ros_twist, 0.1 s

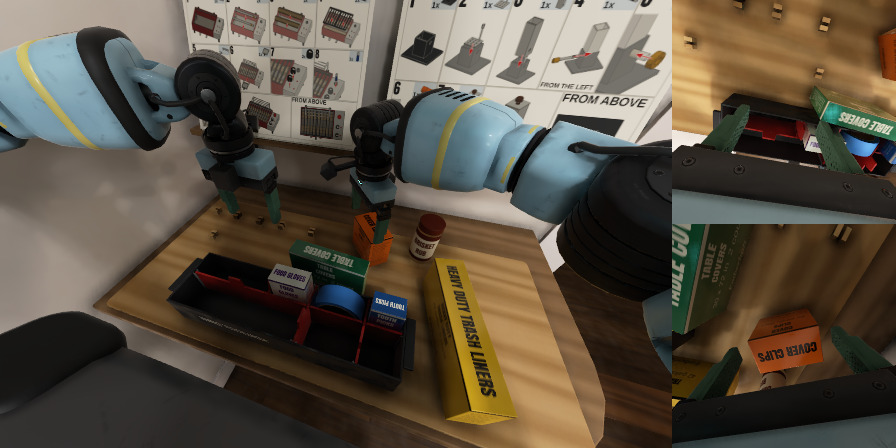R 574 70 129, 0 0 -100, 80 60 0, 110. L 461 272 196, 0 0 -100, 0 -100 0, 82. Base. Camera 198 25 477, 68 22 -70, 30 -95 0

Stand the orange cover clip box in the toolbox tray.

right_twist: {linear: {x: -0.001, y: -0.007, z: -0.073}, angular: {x: 0.00, y: 0.00, z: 0.00}}
right_gripper: {position: 0.110}
left_twist: {linear: {x: 0.000, y: 0.000, z: 0.000}, angular: {x: 0.00, y: 0.00, z: 0.00}}
left_gripper: {position: 0.082}
cmd_vel: {linear: {x: 0.000, y: 0.000}, angular: {z: 0.00}}
